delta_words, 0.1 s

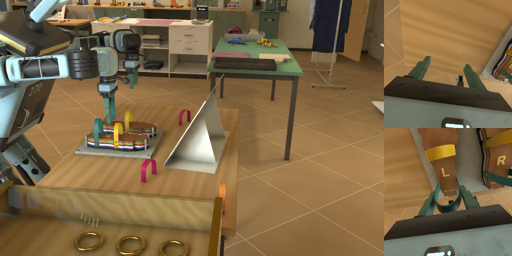R -342 520 1582, 0 100 0, -10 0 -99, 57. L -278 478 1854, 1 100 -1, -10 -1 -99, 81. Base. Camera 636, 1 35 93, 100 -2 0

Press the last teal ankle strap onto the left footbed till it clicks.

R down 7 close 13 L right 0 B500500500
